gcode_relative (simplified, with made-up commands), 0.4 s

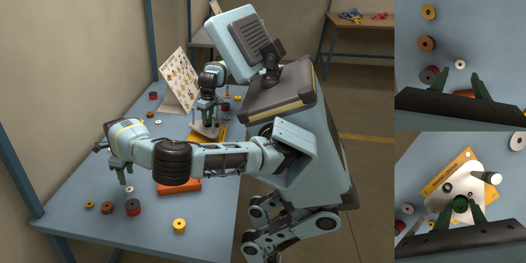R 397 -142 93, -1 0 -100, 34 94 0, 42. L 582 313 81, 0 0 -100, 10 -100 0, 52. Base. Camera 94 932 774, 26 -79 -56, -95 -31 -1

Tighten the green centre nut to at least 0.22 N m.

T1 G91 G1 X-0.2 Y0.2 Z-0.1 A0.1 B-0.4 C35.5 S22.8
